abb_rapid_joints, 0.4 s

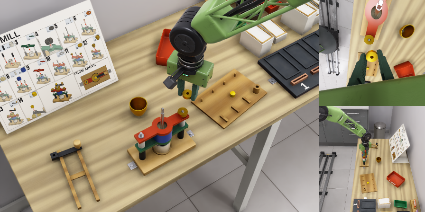R joints -2 39 100 -1 42 -91, 867 23 182, 0 -1 -100, 100 6 0, 28. Torso joints 664. Base. Camera 576 704 1099, 30 -53 -79, -87 -50 1
MoveAbsJ [-1.7,38.5,99.5,-0.7,42.1,-91.2], vmax, fine, tool0;
g_MoveTo 28.2;
Set_torso [663.6];
Set_base [0.0,0.0,0.0];

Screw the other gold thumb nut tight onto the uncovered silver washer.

MoveAbsJ [-6.4,38.5,93.1,-0.1,48.3,-115.8], vmax, fine, tool0;
g_MoveTo 20.0;
Set_base [0.1,0.0,0.0];
